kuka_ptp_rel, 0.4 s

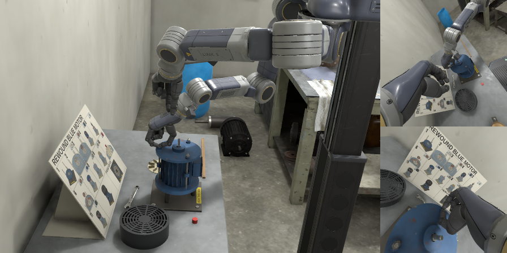R joints 0 15 -40 84 -15 -64 41, 493 -5 192, 5 1 -100, 100 6 5, 0, tips 17 35 106, 19 55 109, 7 45 63, -10 43 56, -22 41 51. L joints 62 99 -101 95 131 -57 -62, 446 195 423, 0 0 -100, -16 99 0, 3, tips 15 -38 125, 23 -55 125, 6 -56 125, -10 -40 66, -21 -39 59. Torso joints 820. Base. Camera 406 1308 898, -1 -90 -43, -100 -2 5

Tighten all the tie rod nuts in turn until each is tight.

R: GRIP(0.0)
L: GRIP(3.1)
